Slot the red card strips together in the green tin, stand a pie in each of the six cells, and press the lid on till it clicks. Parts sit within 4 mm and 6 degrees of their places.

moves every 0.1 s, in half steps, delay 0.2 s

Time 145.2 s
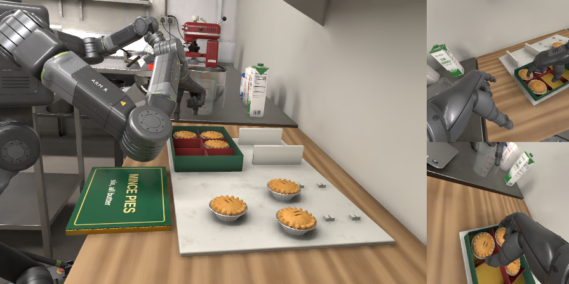C519 R484565506500600500557500582054t515500624i515594625m506543574r490540566l479539560e468555418 L466543552504591458400500491072t516512623i516394624m506456575r490460566l478461560e374529601

R486496563501490499500 L469496555500490500500 B494489475
R486496563500490500500 L469496555500490500500 B494490476
R485498564500490500500 L470498559500490500500 B494489476
R485498564501490499500 L469500558500490500500 B494489476
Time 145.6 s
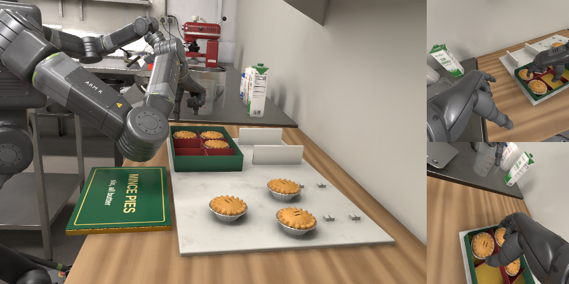C519 R484565506500600500557500582054t515500624i515594625m506543574r490540566l479539560e466555418 L466543552504591458400500491072t516512623i516394624m506456575r490460566l478461560e373528600

R486498563501492499500 L470498557500490500500 B494489476
R487498559500492500500 L471496552500492500500 B494490477
R487498559500490500500 L471498552501492501500 B494490477
R486498557501490499500 L471498552501492501500 B494490478
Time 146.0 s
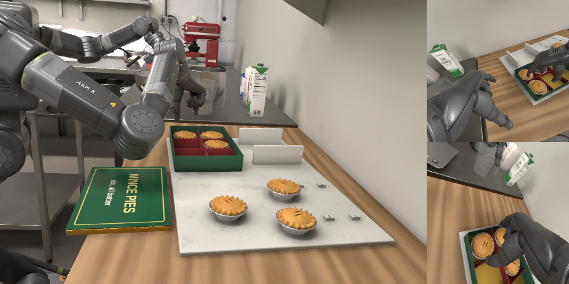C519 R484565506500600500557500582054t515500624i515594625m506543574r490540566l479539560e463555418 L466543552504590458400500491072t516512623i516394624m506456575r490460566l478461560e372528598

R487498556501492499500 L473498551500492500500 B495490479
R488496552501492499500 L475498545500492500500 B495491480
R490498547500492500500 L478498542500492500500 B495492481
R491498543501494501500 L479496538501492499500 B496493482
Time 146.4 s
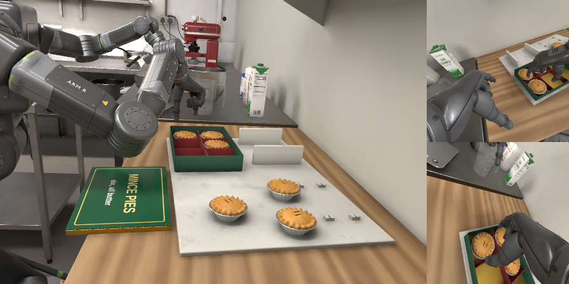C519 R484565506500600500557500582054t515500624i515594625m506543574r490540566l479539560e460553418 L466543552503591458400500492072t516512623i516394624m506456575r490460566l478461560e370527595

R489496542501494501500 L479498538500492500500 B496493484
R492498536501494499500 L482498532500494500500e469486507 B496493486
R492498530501494499500 L484498526500496500500 B497494488
R491498524 L485496522500496500500 B498495489
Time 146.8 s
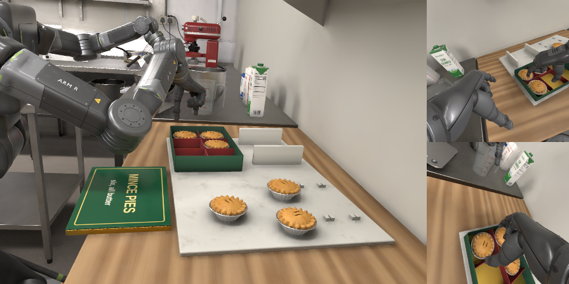C519 R484565506499600500557501582054t515500624i515594625m506543574r490540566l479539560e457551417 L466543552504591458400500491072t516512623i516394624m506456575r490460566l478461560e369525593

R495498520500496500500 L490498520501496501500 B498496491
R497498516 L492498515 B498497493
R496496510 L492496509500498500500 B499498495
R497498506 L494496503
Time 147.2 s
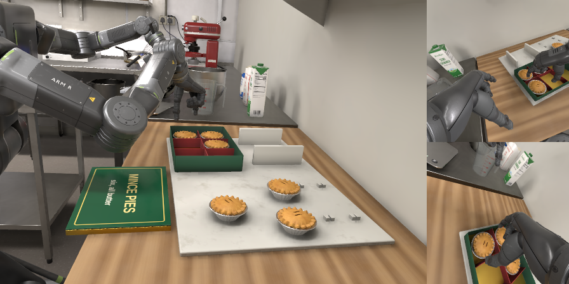C519 R484565506500600500557500582054t515500624i515594625m506543574r490540566l479539560e455550417 L467543552503591458400500491072t516512623i516394624m506456575r490460566l478461560e369523592

R499498501
L500498497
hold
hold
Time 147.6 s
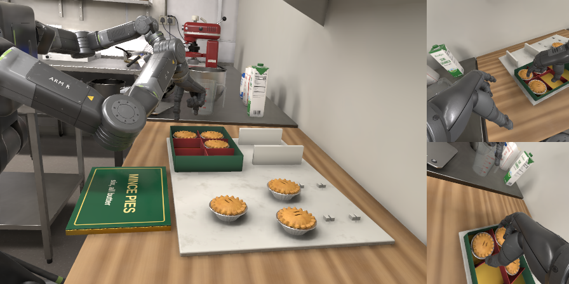C519 R484565506500600500558500582054t515500624i515594625m506543574r490540566l479539560e454550417 L466543552503591458400500491072t516512623i516394624m506456575r490460566l478461560e368523591

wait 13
R500498494
R506498473499500499500t500495500i500505500
R513500447498500496500t500492500i500508500
R519500423497500494500t500493500
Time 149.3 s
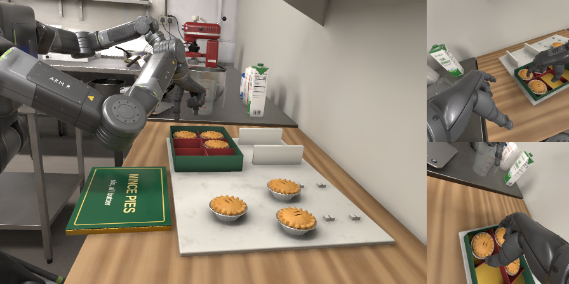C519 R484565506500600500558500582054t515500624i515594625m506543574r490540566l479539560e454550417 L467543552503591458400500491072t516512623i516394624m506456575r490460566l478461560e368523591

R522502407495500493500
R526502400494500492500
R526504397494500492500
R528502398494500492500
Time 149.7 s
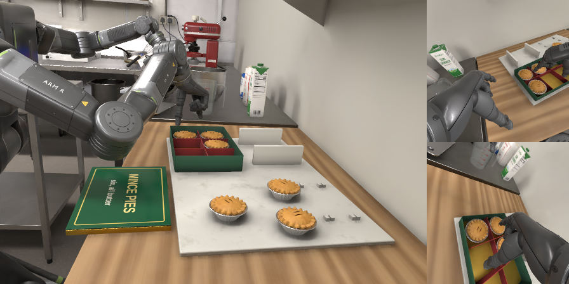C519 R487566495503600498558500582066t515492624i515602625m506543574r490540566l479539560e455552405 L467543552503591458400500491072t516512623i516394624m506456575r490460566l478461560e369523591

R526502400494500492500
R526502400494500492500
R526502397495500493500
R526504397495500493500
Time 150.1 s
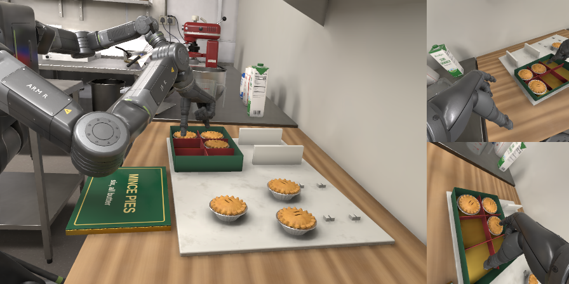C519 R494567471510599493558500582066t515492624i515602625m506543574r490540566l479539560e452552387 L467543552503591458400500491072t516512623i516394624m506456575r490460566l478461560e368523591

R526504397494500492500
R526502400494500492500
R528502398494500492500
R526504400494500492500
